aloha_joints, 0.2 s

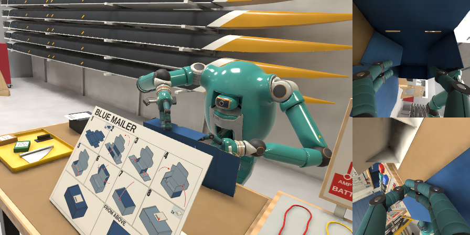R joints 87 50 -46 101 -112 60 20, 614 1 175, 46 59 -66, -49 -45 -75, 0, tips 0 -10 143, 12 -4 142, -12 -3 142. L joints 30 48 -23 121 -138 16 3, 523 92 85, 70 -71 -10, 7 -8 99, 77, tips 0 47 146, 12 -47 147, -12 -47 147. Torso joints 401. Base. Camera 1250 510 465, -77 -57 -29, -62 78 10
[0.522, 0.839, -0.405, 2.110, -2.416, 0.275, 0.054, 0.61, 0.000, 0.047, 0.146, 0.012, -0.047, 0.147, -0.012, -0.047, 0.147, 1.520, 0.866, -0.799, 1.758, -1.950, 1.040, 0.350, 0.00, 0.000, -0.010, 0.143, 0.012, -0.004, 0.142, -0.012, -0.003, 0.142, 0.401, 0.000, 0.000, 0.000]

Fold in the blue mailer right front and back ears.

[0.444, 0.965, -0.312, 2.237, -2.364, 0.369, 0.112, 0.51, 0.000, 0.044, 0.146, 0.012, -0.036, 0.147, -0.012, -0.035, 0.147, 1.498, 0.853, -0.813, 1.749, -1.968, 1.021, 0.350, 0.00, 0.000, -0.009, 0.143, 0.012, 0.006, 0.146, -0.012, 0.006, 0.145, 0.400, 0.000, 0.000, 0.000]
